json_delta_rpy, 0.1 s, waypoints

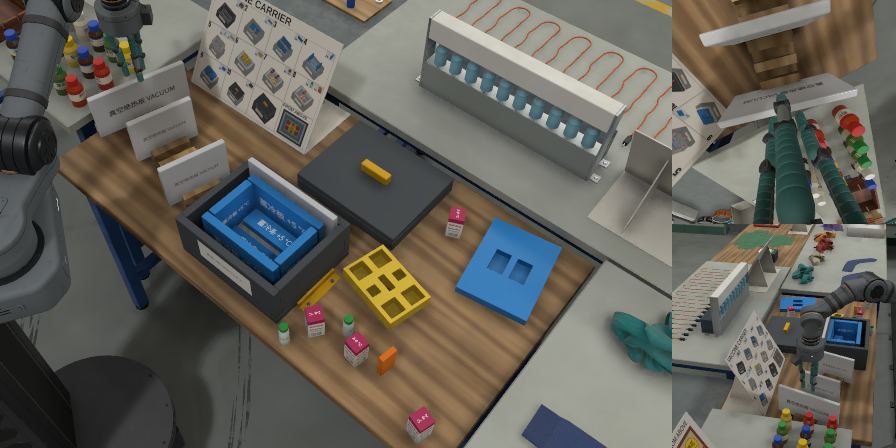R 362 567 177, 0 -1 -100, -71 -70 0, 32. Base. Camera 376 -831 1345, 21 55 -81, 94 -33 2

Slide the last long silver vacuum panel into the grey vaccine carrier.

{"arm": {"position": {"x": -8.3, "y": 15.6, "z": -1.0}, "rotation": {"roll": 0.4, "pitch": -0.1, "yaw": 0.3}}, "base": {"forward": 0.1, "left": -0.2, "turn_left": 0.0}}
